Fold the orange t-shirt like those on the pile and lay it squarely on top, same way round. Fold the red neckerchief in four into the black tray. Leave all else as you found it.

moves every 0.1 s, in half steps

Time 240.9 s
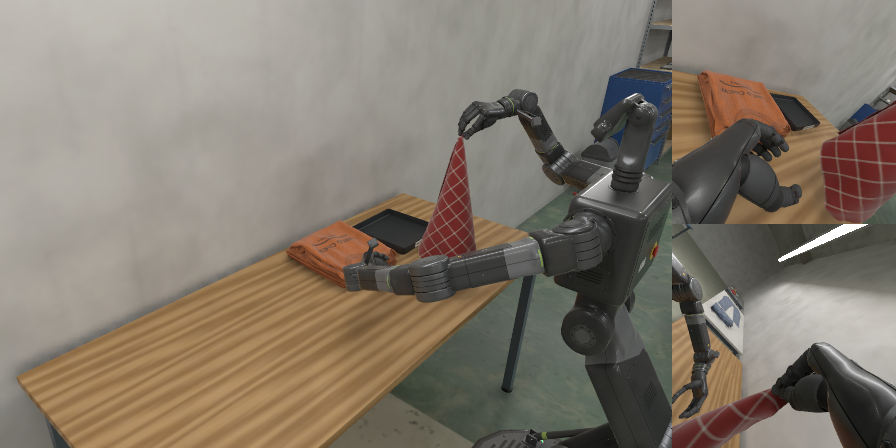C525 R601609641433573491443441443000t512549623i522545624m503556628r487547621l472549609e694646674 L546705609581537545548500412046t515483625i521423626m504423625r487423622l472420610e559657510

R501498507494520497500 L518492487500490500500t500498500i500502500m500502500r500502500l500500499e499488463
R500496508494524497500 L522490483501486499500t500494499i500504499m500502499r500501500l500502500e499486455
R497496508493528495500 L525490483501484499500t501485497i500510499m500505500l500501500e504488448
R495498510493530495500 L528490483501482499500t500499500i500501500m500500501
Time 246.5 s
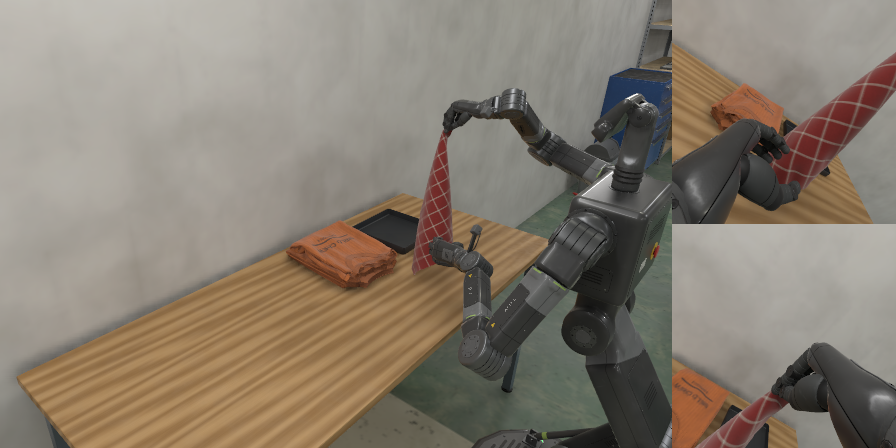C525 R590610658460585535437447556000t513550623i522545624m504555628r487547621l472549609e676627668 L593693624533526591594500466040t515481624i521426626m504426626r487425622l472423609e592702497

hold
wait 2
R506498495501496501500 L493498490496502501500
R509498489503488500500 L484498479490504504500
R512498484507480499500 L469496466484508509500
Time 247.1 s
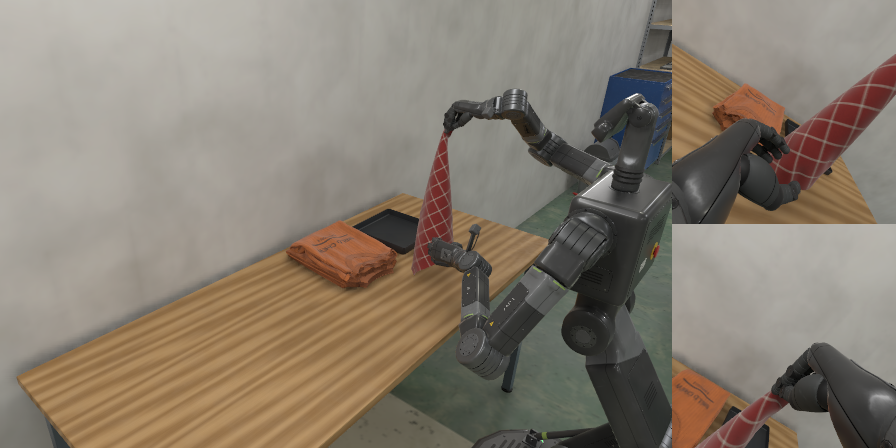C525 R591610657459584535435446554000t513550623i522545624m504555628r487547621l472549609e677627669 L592693622534529590594500465040t515481624i521426626m504426626r487425622l472423609e589699495

R512496478509474498500 L462494459480510510500
R514496474509472498500e528506513 L457494453475510512500e431412457
R514498474509470498500 L457496453474510513500e435406459
R515498475509468498500 L458496454474512513500
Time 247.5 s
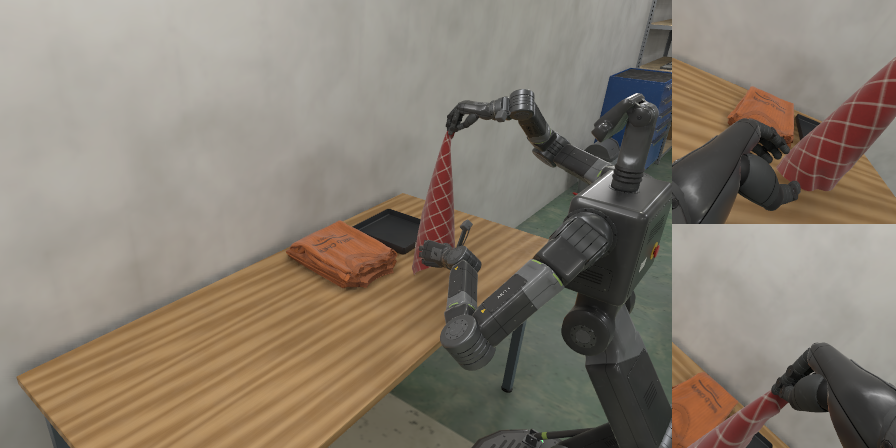C525 R592610652454583532425445537000t513550623i522545624m504555628r487547621l472549609e682629671 L584694613536546581591501459040t515481624i521426626m504426626r487425622l472423609e576683487

R517498474509468498500 L461496457474512513500
R517498474508468500500 L461494460475512512500
R517498474508468500500 L464494463474512513500
R515498475510468499500 L465496464474512513500
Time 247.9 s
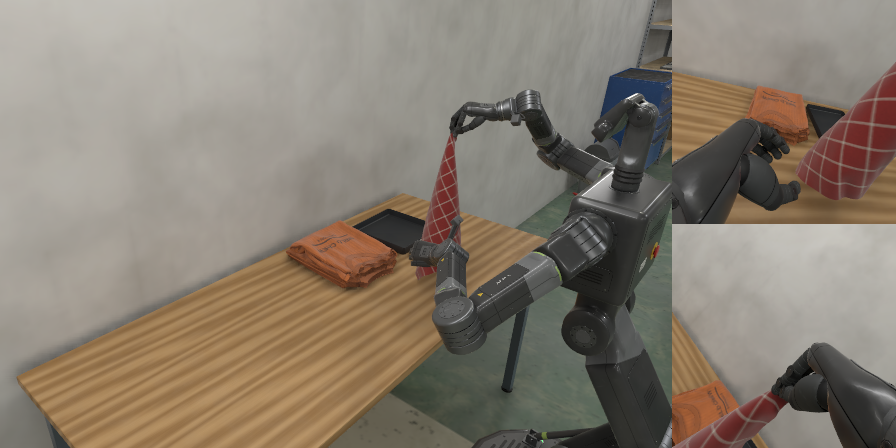C525 R595610647448582526419444516000t513549623i522545624m504555628r487547621l472549609e687632673 L575694604538562569587501451040t515481624i521426626m504426626r487425622l472423609e569667481

R514498474510468499500 L469496466475512514500
R514500474508470500500 L469498469475510517500
R514498474507470502500 L470498473476508521500
R516500472508470503500 L471500477478508523500
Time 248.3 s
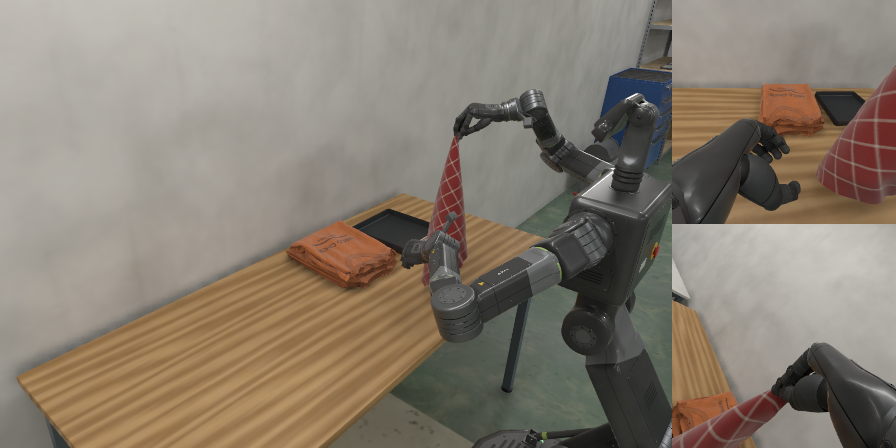C525 R597610641443580520418443494000t513549623i522545624m504555628r487547621l472549609e690634674 L568694597534577554583502445040t515481624i521426626m504426626r487425622l472423609e567659479

R516502472508470503500 L471502480478508523500
R514500474508470503500 L470504482478506523500
R513502472507470502500 L470504484478506523500
R513502472508470503500 L469506487478508523500
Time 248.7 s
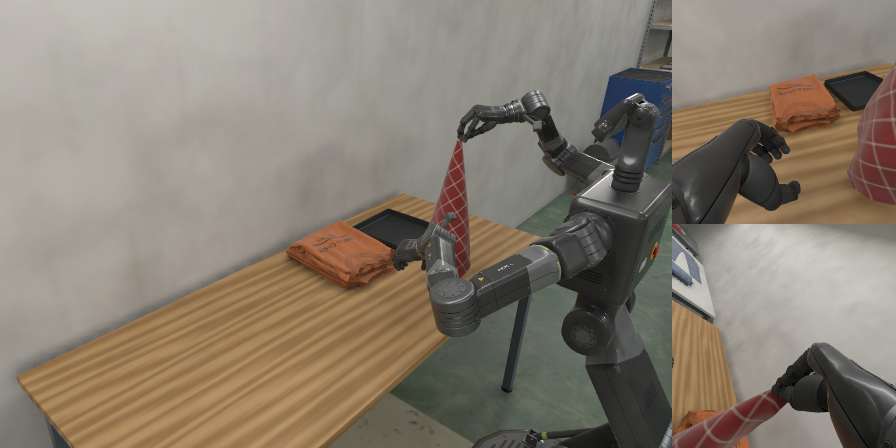C525 R599611636438578512422443474000t512549623i522545624m504556628r487547621l472549609e693638675 L562696593523589540580506440040t515481624i521426626m504426626r487425622l472423609e566656480

R513502472508470503500 L469506490478508523500
R513502472508470503500 L472506493478508523500
R511502474507472502500i498493497 L475506496479506522500
R510502478507478502500 L482506498482504516500
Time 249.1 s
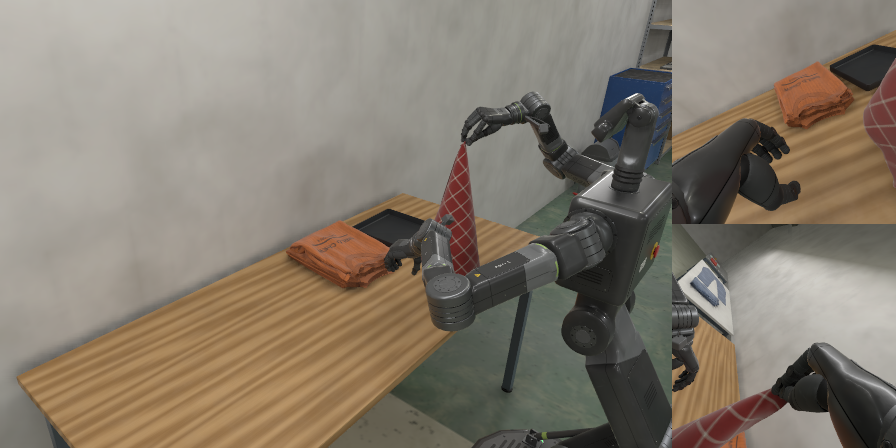C525 R601611630435576504431443456000t512549623i522545624m504556629r487547621l472549609e694640675 L555698591511596524576508435040t515481624i521426626m504426626r487425622l472423609e564655483

R506502483504484502500 L487504498487504512500
R506498492501490501500 L493502498
R504498496500496500500
hold
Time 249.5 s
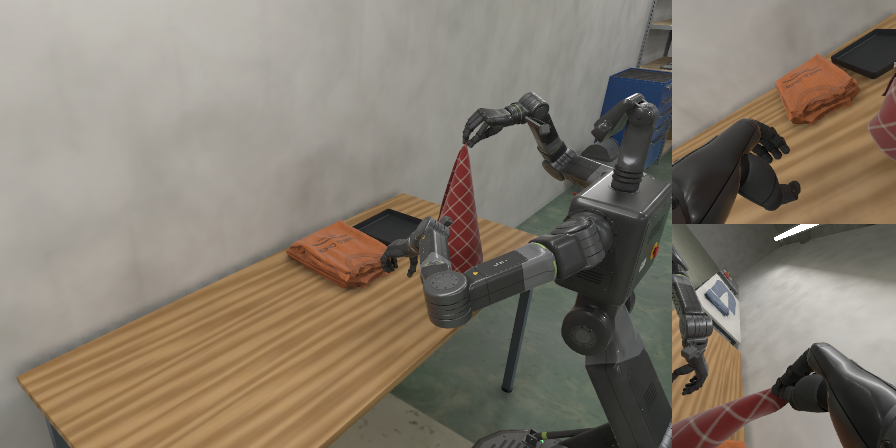C525 R601612628435576500435444449000t512549623i522545624m504556629r487547621l472549609e693642675 L553699590506598518574508433040t515481624i521426626m504426626r487425622l472423609e563655485

hold
hold
hold
hold
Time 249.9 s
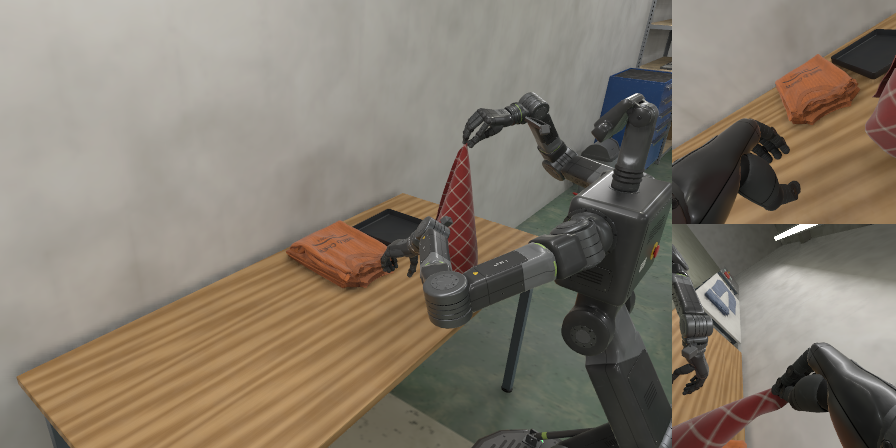C525 R601612628435576500435444449000t512549623i522545624m504556629r487547621l472549609e693642675 L553699590506598518574508433040t515481624i521426626m504426626r487425622l472423609e563655485

hold
hold
hold
hold
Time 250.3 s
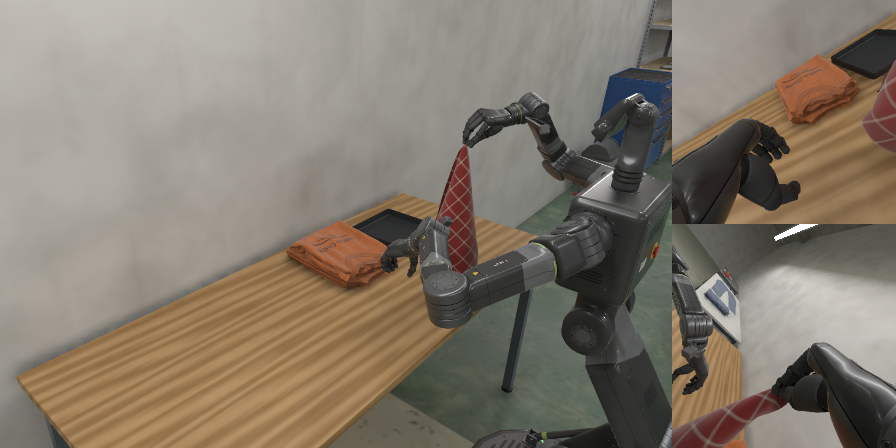C525 R601612628435576500435444449000t512549623i522545624m504556629r487547621l472549609e693642675 L553699590506598518574508433040t515481624i521426626m504426626r487425622l472423609e563655485

hold
hold
hold
hold
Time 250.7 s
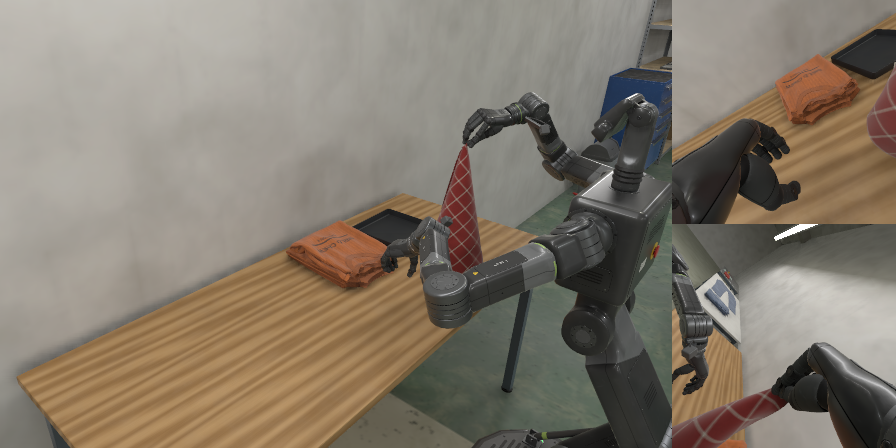C525 R601612628435576500435444449000t512549623i522545624m504556629r487547621l472549609e693642675 L553699590506598518574508433040t515481624i521426626m504426626r487425622l472423609e563655485

hold
hold
hold
hold
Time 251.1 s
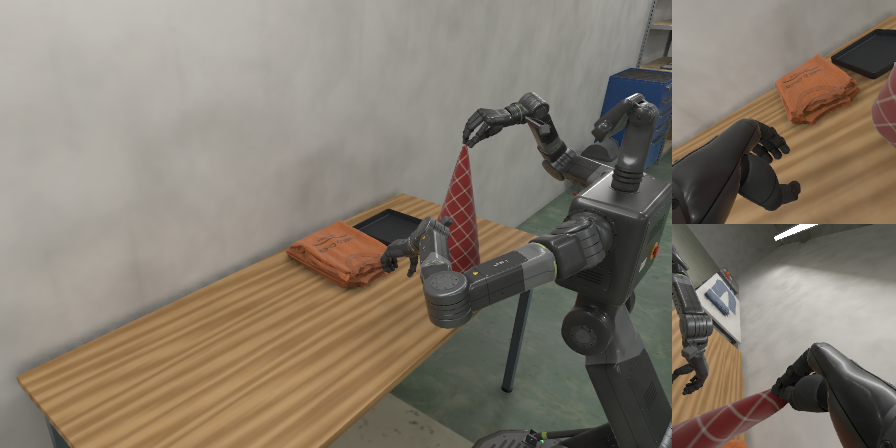C525 R601612628435576500435444449000t512549623i522545624m504556629r487547621l472549609e693642675 L553699590506598518574508433040t515481624i521426626m504426626r487425622l472423609e563655485

hold
hold
hold
hold
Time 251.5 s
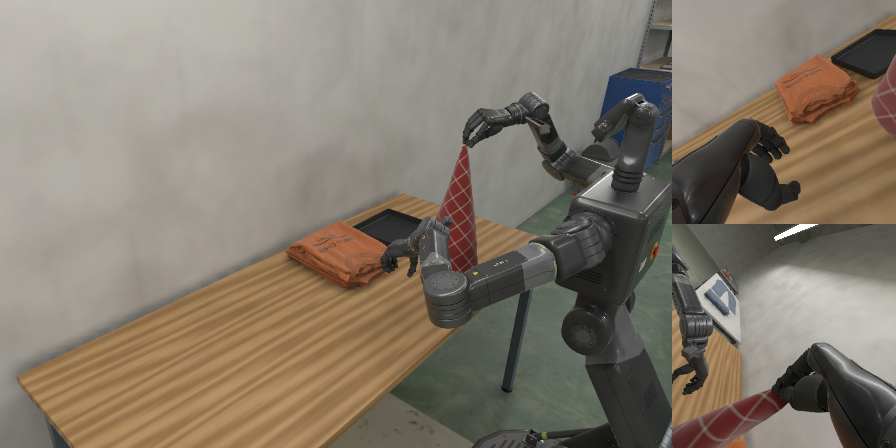C525 R601612628435576500435444449000t512549623i522545624m504556629r487547621l472549609e693642675 L553699590506598518574508433040t515481624i521426626m504426626r487425622l472423609e563655485

hold
hold
hold
hold
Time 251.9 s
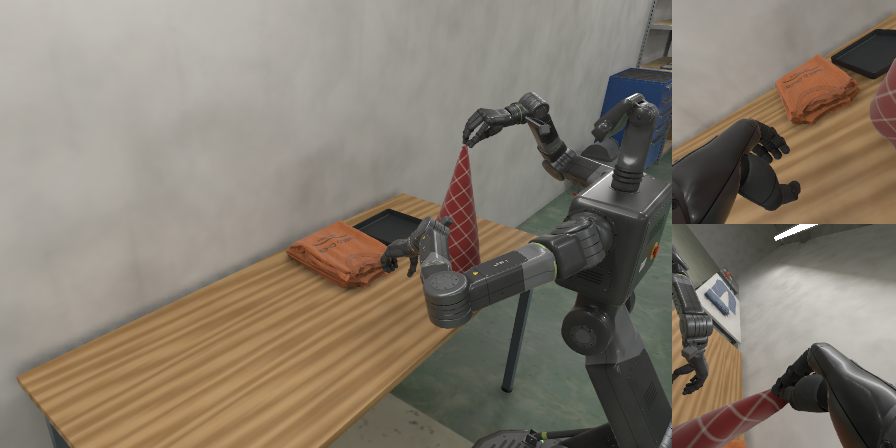C525 R601612628435576500435444449000t512549623i522545624m504556629r487547621l472549609e693642675 L553699590506598518574508433040t515481624i521426626m504426626r487425622l472423609e563655485

hold
hold
hold
hold
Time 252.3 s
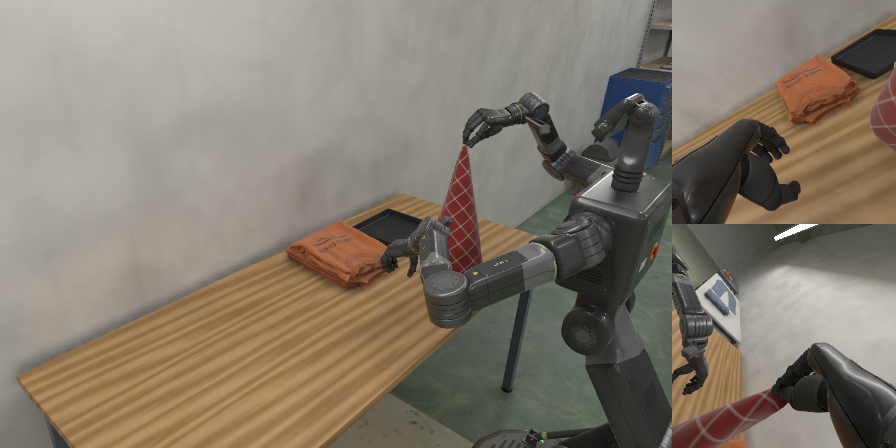C525 R601612628435576500435444449000t512549623i522545624m504556629r487547621l472549609e693642675 L553699590506598518574508433040t515481624i521426626m504426626r487425622l472423609e563655485

hold
hold
hold
hold
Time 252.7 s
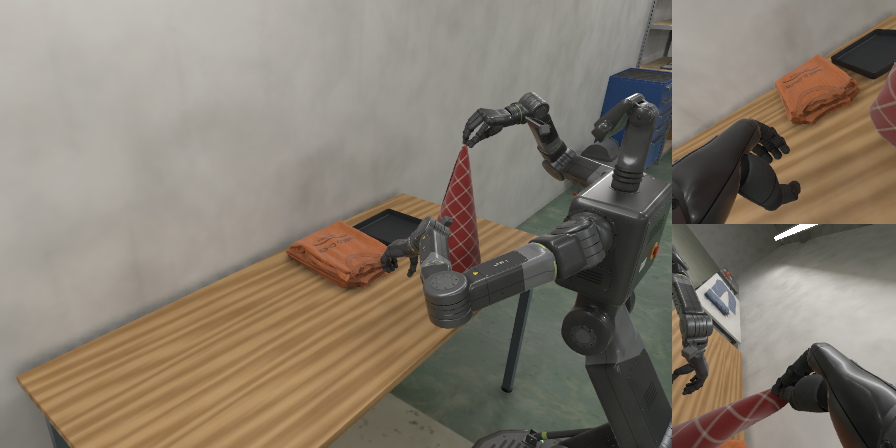C525 R601612628435576500435444449000t512549623i522545624m504556629r487547621l472549609e693642675 L553699590506598518574508433040t515481624i521426626m504426626r487425622l472423609e563655485

hold
hold
R497502494501498499500 L495496486500500503500e502490487
R491506487 L484492471498500504500e504478475
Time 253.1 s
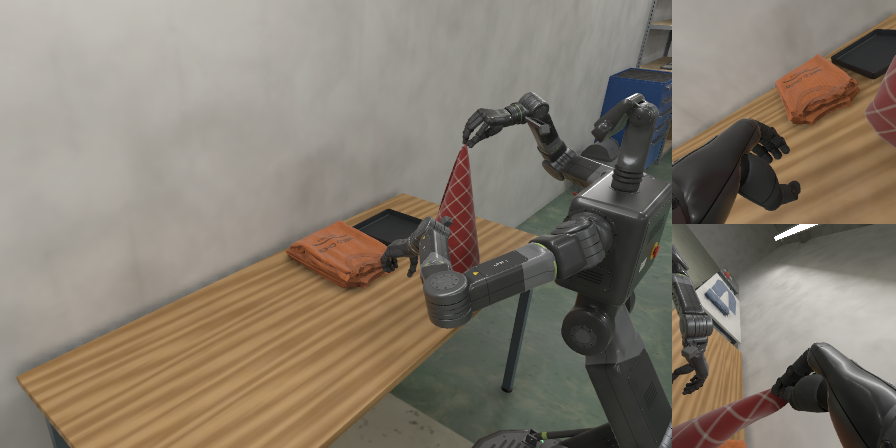C525 R601612627435576500435444449000t512549623i522545624m504556629r487547621l472549609e693641674 L552699590506598518574508433040t515481624i521426626m504426626r487425622l472423609e563655485

R483512478502496496500 L473488452497498506500
R476518471503496494500 L468488440496498504500
R470524467503496494500 L464490433494500505500
R469528466503496494500 L462490432494500505500
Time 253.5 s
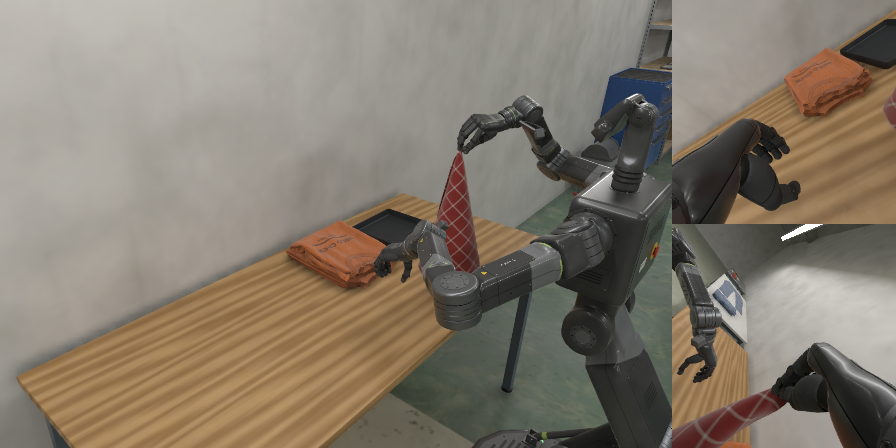C525 R596616622438578500434447446000t512549623i522545624m504556629r487547621l472549609e687641673 L546697579502599515574509433040t515481624i521426626m504426626r487425622l472423609e566649475

R468532464502494493500 L464490433494498505500
R468534464502494493500e467502487 L466494436494498505500
R465538461500494494500 L469496439495500507500
R464542460500494494500m500488494 L472498439494500505500
